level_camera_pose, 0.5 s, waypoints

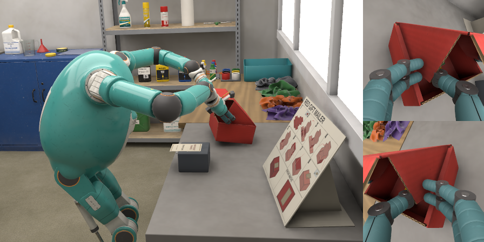R 173 537 1723, 47 64 61, 36 49 -79, 3, tips 0 -13 147, 12 7 146, -12 8 146. L 158 539 1934, 54 64 -54, -24 -50 -83, 2, tips 0 11 147, 12 -8 145, -12 -9 145. Base. Camera 1463, -1 30 95, 100 4 0
R543634681547564561536549421003t500500500i500500500m500500500 L539635733554564446476450417002t500500500i500500500m500500500 B500500500

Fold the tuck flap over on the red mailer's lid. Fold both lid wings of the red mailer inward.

R544638681549560563542547422001t500535477i500480490m500476487 L540638733556560443469452418000t500466479i500525486m500522489
